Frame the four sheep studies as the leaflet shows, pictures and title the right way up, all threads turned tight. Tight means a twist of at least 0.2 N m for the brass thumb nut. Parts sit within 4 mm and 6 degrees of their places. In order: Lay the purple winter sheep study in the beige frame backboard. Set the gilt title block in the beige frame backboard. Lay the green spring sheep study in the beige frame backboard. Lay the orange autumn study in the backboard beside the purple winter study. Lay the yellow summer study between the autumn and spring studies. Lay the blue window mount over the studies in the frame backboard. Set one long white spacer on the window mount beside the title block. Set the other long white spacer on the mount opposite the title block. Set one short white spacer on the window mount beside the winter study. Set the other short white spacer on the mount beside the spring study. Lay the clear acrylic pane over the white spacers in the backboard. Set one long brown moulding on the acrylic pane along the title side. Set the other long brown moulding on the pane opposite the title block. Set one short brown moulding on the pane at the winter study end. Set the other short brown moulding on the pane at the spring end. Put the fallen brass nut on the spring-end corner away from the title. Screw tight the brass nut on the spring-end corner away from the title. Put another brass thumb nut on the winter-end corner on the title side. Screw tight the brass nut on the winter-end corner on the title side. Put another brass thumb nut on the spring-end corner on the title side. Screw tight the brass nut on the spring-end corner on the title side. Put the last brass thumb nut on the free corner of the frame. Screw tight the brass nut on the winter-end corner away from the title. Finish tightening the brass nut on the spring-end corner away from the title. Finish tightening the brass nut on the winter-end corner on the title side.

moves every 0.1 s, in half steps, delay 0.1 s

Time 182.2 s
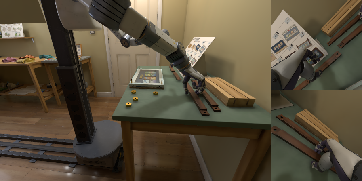C523 R573567389499600501599501486032t515523624i523570626m506570625r490540566l478539560e486481351 L574551465499600504401498517032t515476624i524430626m506430626r490459566l479461560e486505521

L512530501e507494501
Re504494500 Le504498503
L500500500499500498500
R500498500
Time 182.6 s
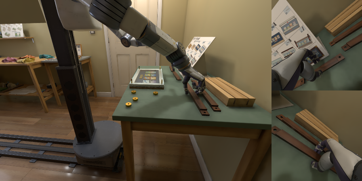C523 R573566389500600501599500486032t515523624i523570626m506570625r490540566l478539560e486481351 L576556465500600500400500509032t515476624i524430626m506430626r490459566l479461560e487504520

hold
Rt500505500i500494500m500495500 L500502500
L500516500
Ri500494500m500495500 L500532500
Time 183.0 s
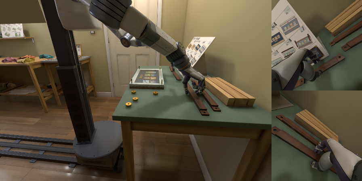C523 R573566389499600501599501486028t515525624i524568626m506568625r490540566l478539560e486480351 L576557465500600500400500509032t515476624i524430626m506430626r490459566l479461560e487505520

Rt500504500m500496500 L499538498e503496496
Rt501506499i500496499m500497499r500500499l500500499 L501534497e508490503
Rt502520494i499490496m500492496r500500497l501501498 L502526499e505494502
Rt503530488i498484494m499487493l501500497 L501522502e501500497
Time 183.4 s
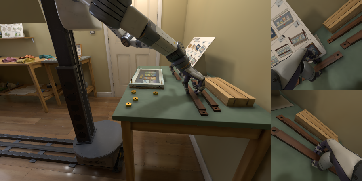C523 R573566389500600501599501486023t515527624i524565626m506565625r490540566l478539559e486480351 L576564465500600500400500509032t515476624i524430626m506430626r490459566l479461560e487504519

Rt503526490i498487495m499489495r500500497l501501497 L500512500e499500498
Rt503525491i498486496m499488496r500500497
Rr500500497l501500498
R500496500t503523492i498487496m500489496r500500497l500500498
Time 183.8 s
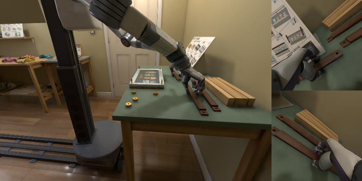C523 R573566389499600501599501486020t515529624i524564625m506565625r490540562l479540556e486480351 L576567465500600500400500509032t515476624i524430626m506430626r490459566l479461560e488504519

R500474500t502520493i498488496m500490496r500500497l500500498
R500448500t502517495i498490497m500492497l500500498
R500428500t501515496i499491498m500493498r500501497l500501498
R496422505t501514496i499492498m500494498l500501498
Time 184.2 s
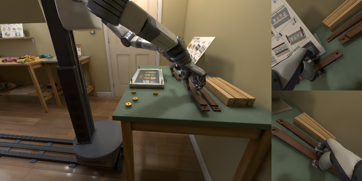C523 R573559389500600501599500486021t515529624i523564625m506564625r490540559l479540553e486478349 L576567465500600500400500509032t515476624i524430626m506430626r490459566l479461560e488504519

R484424517t501513497
R466436534t502512497i499493498m500495498r500501499l500501499
R445462555l500501499e492486488
R432486569t502512497r500501499
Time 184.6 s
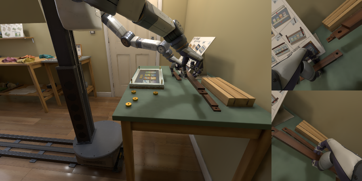C523 R568544394500600501599500486021t515528624i524564626m507565625r490541557l478541552e483472345 L576566465500600500400500509032t515476624i524430626m506430626r490459566l479461560e488504519

R424500575i499494498r499502499
R422504576t501512497
R423502578
R423502578e511526521
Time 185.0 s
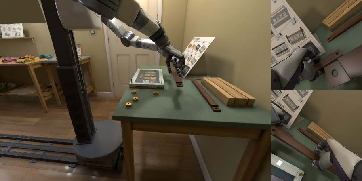C523 R552544410500600501599500486022t515528624i524564625m507565625r490543556l478542551e482474345 L576566465500600500400500509032t515476624i524430626m506430626r490459566l479461560e488504519

R423502578500502500500t501514496i499492498m499494498e516528526
R423502578e517534534
R424502575
R424502575t502515496m500494497
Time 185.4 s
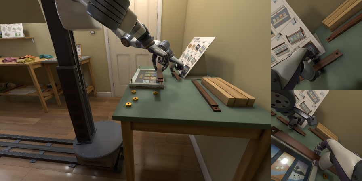C523 R535544427500600501599500485021t515528624i524564626m506565625r490543556l478542551e485481350 L576566465500600500400500509032t515476624i524430626m506430626r490459566l479461560e488504519

R424502575498500501500
R424502575
R423502578e517546568
R423502578500500500500t502516496m500493498e514546576
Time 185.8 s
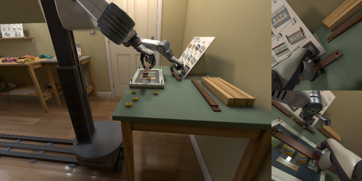C523 R519545443500600500599500485021t515528624i524564626m506565625r490543556l478542551e488491362 L576566465500600500400500509032t515476624i524430626m506430626r490459566l479461560e488504519

R426504574t502516495i499491497e507550580
R430506570e500548579
R452518547e494534555
R476528524e491520527
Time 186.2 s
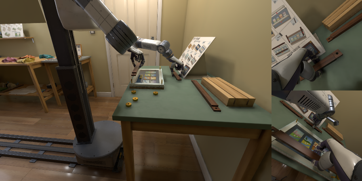C523 R504546459500600500599500485021t515528624i524564625m507565625r490543556l478542551e490501378 L576566465500600500400500509032t515476624i524430626m506430626r490459566l479461560e488504519

R492524506
R498510501
hold
hold
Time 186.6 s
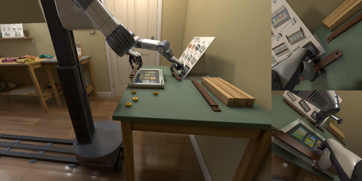C523 R502550460500600500599500485021t515528624i524564625m507565625r490543556l478542551e488504382 L576566465500600500400500509032t515476624i524430626m506430626r490459566l479461560e488504519

hold
R502506499500502500500
R503510496
R502508499
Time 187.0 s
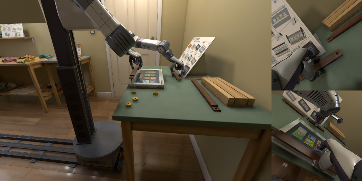C523 R502551460500600500599500484021t515528624i524564625m507565625r490543556l478542551e488504382 L576566465500600500400500509032t515476624i524430626m506430626r490459566l479461560e488504519

R502504499
hold
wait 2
R498502501
R499506503499502498500
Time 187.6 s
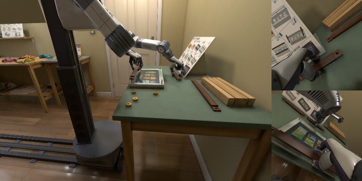C523 R502551460500600500599500484021t515528624i524564625m507565625r490543556l478542551e488504381 L576566465500600500400500509032t515476624i524430626m506430626r490459566l479461560e488504519

R499512503
R500516500
R500512500
R500506500
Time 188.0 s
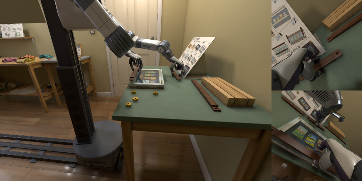C523 R502554460501600500599499483021t515528624i524564625m507565625r490543556l478542551e487505382 L576566465500600500400500509032t515476624i524430626m506430626r490459566l479461560e488504519

hold
hold
hold
R499510498t503516496m499492497 Lt500495500i500506500m500505500
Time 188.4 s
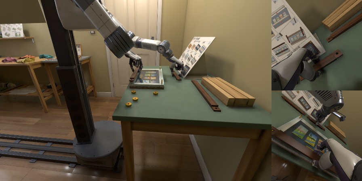C523 R502555460501600500599499483021t515528624i524564625m507565625r490543556l478542551e487506382 L576566465500600500400500509032t515476624i524430626m506430626r490459566l479461560e488504519

R499518498
R497518499 Lt500495500i500506500m500505500
R496514500 Lt501495499i500504499m500503499
R496508500 Lt502483495i499509497m500508497r500500497l500500498
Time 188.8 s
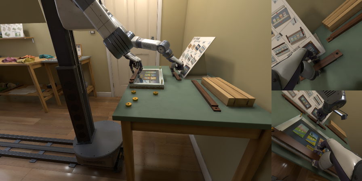C523 R502558460501600500599499484021t515528624i524564625m506564625r490543556l478542551e486506382 L576566465500600500400500509024t515473625i524435626m506434626r490459566l479461560e488504519

Lt503472490i498514495m499513494
Rt502514496i498492498m499493497 Lt503475491i498513496m499511495r500500497l501500497
Lt502476492i498513496m499512495r500500497l501499497
Lt502478492m500511496r500500497
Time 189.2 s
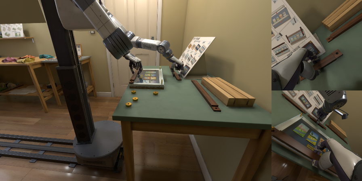C523 R502558460501600500599499484021t515529624i524565625m506565625r490543556l478542551e485507382 L576567465500600500400500509021t515471624i524436625m506435625r490459563l479461557e488504519

L500496500t502479493i498512496m500510496r500500497l500500498
Rt503515496m500492497 L500474500t502481494i498511497m500509497r500500497l500500498
L500450500t502483495i498510497m500508497l500500498
L500432500t501484495i499509497r500499497l500499498
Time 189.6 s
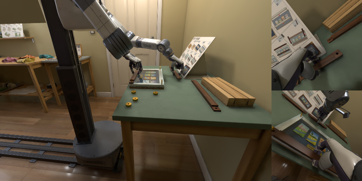C523 R502558460501600500599499484021t515529624i524565626m506565625r490543556l478542551e485507382 L576563465500600500400500509021t515471624i524435626m506435625r490460560l479460554e488504519

L497424504500502500500t501486496m500507497l500499498
L488424515500512500500i499508498r500499498
L476436533500526500500r500499498l500499499
R498502501500500500500 L464460552501540502500t502484496i499508498l500499499
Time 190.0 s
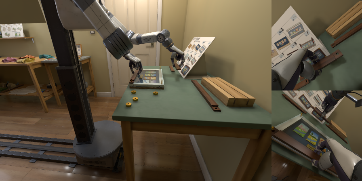C523 R502558460501600500599499484021t515529624i524565626m506565625r490543556l478542551e485507382 L575547467501600500401501515021t515472624i524436625m506435625r490459557l478459552e489503525

L453484567501550502500
L449498571500556500500e469492610
L449502571498556501500e469482606
L449504571499556503500t501486496r499499500
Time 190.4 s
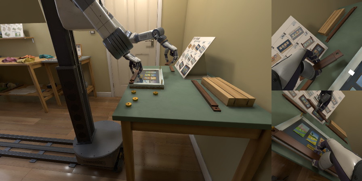C523 R502558460501600500599499484021t515529624i524565626m506565625r490543556l478542551e485507382 L565544481501600500413501550021t515471624i524436626m506435625r490458556l478458551e484502546

L447504572499556503500
L447504572501556502500m499506498
L450504573501556502500t501487496
L450502573498558501500
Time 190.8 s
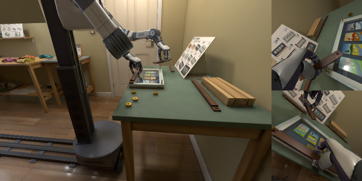C523 R502558460501600500599499484021t515529624i524565626m506565625r490543556l478542551e485507382 L554544496501600501440499580021t515472624i524436626m506435625r489457556l478458551e477497564

L450502573498556501500m500506498
L449504571499556503500t502485496m500507498
L449504571499556503500t502484495i498509497
L450502573499556503500t502483495m500508497
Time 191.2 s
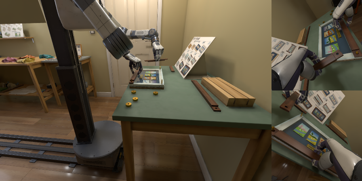C523 R502558460501600500599499484021t515529624i524565626m506565625r490543556l478542551e485507382 L544544511501600500478500597021t515472624i524436626m506435625r489457556l478458551e472492575

L451504570500554500500
L462512553500540500500
L475520535501526502500
L490514519501514502500
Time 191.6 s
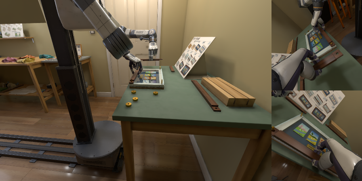C523 R502558460501600500599499484021t515529624i524565626m506565625r490543556l478542551e485507382 L535546524501600500511500599021t515472624i524436625m506435625r489457556l478458551e468489581

hold
L500500500
hold
Rt501510497i499493498m500494498
Rt500503499i500498499m500498499
Rt500499500i500501500m500501500 L500500500
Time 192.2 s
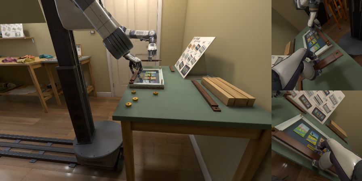C523 R502558460501600500599499484022t515529624i524565626m507566625r490543556l478542551e485507382 L534547525501600500515500599021t515472624i524436625m506435625r489457556l478458551e468489581

Rt500497500i500503500m500503500
Rt500495500i500505500m500505500
Rt500483500i500517499m500517499r500498504l501498502
Rt500473500i500527499m500527499r500499504l501498505
R502498499i500522500m500522500r500498507l500499504
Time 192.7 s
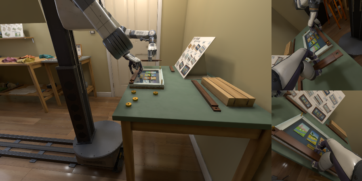C523 R501559460501600500599499484036t515522624i524573626m507573625r490542557l478541551e485507382 L534547525501600500515500599021t515472624i524436625m506435625r489457556l478458551e468489581

Rl500499503
Rm500502500r500500503l500500502
Rt500499500r500500502
Rr500500502l501500502
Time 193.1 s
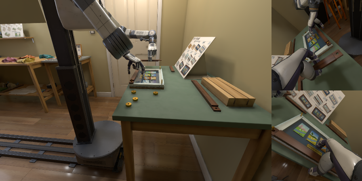C523 R501558460501600500599499484080t515499624i524595626m507594625r490541564l478540557e485507382 L534547525501600500515500599021t515472624i524436625m506435625r489457556l478458551e468489581

hold
Rr500500502l500500502
R500496500l500500502
R500474500e512490501
R504450495e520484499
R526448480e520474478
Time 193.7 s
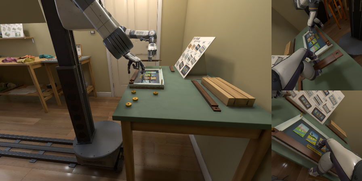C523 R502556460501600500599499484080t515499624i524595626m507594625r490541566l478539560e486506382 L534547525501600500515500599021t515472624i524436625m506435625r489457556l478458551e468489581

R551460460e516464456
R572478443e511454438
R583494434e504452433
R588500430e499450433
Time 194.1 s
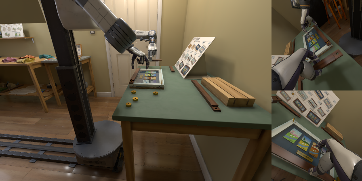C523 R511548453501600500599499484080t515499624i524595626m507594625r490541566l478539560e490499373 L534547525501600500515500599021t515472624i524436625m506435625r489457556l478458551e468489581

R587500433
R587500433
R588500430500500500500
R586502431
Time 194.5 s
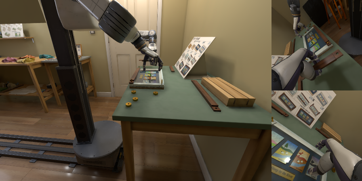C523 R530548438501600500599499484080t515499624i524595626m507594625r490541566l478539560e489489360 L534547525501600500515500599021t515472624i524436625m506435625r489457556l478458551e468489581

R588502430e499460467
R587500433
R589500432500500500500
R587500433
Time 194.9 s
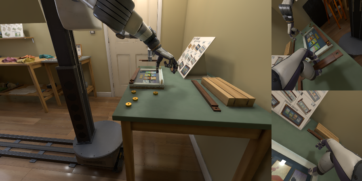C523 R548548423500600500599500484080t515499624i524595626m507594625r490541566l478539560e488481354 L534547525501600500515500599021t515472624i524436625m506435625r489457556l478458551e468489581

R586500431
R586500431
R587502433e515482503
R584510436
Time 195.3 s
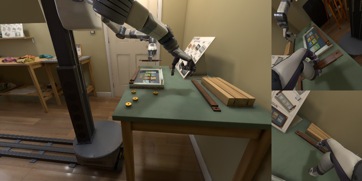C523 R567548408500600500599500484080t515499624i524595626m507594625r490541566l478539560e489477352 L534547525501600500515500599021t515472624i524436625m506435625r489457556l478458551e468489581

R574518444
R546534463
R520542483
R503532494500500500500
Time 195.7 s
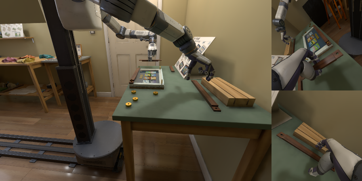C523 R582552397500600500599500484080t515499624i524595626m507594625r490541566l478539560e493476355 L534547525501600500515500599021t515472624i524436625m506435625r489457556l478458551e468489581

R500512500
hold
hold
R498516501
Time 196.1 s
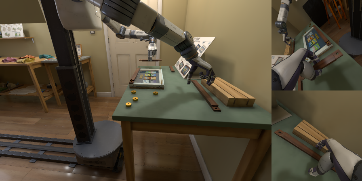C523 R583556396500600500599500484080t515499624i524595626m507594625r490541566l478539560e493478357 L534547525501600500515500599021t515472624i524436625m506435625r489457556l478458551e468489581

R498532501
R499538503
R501534502
R501528502
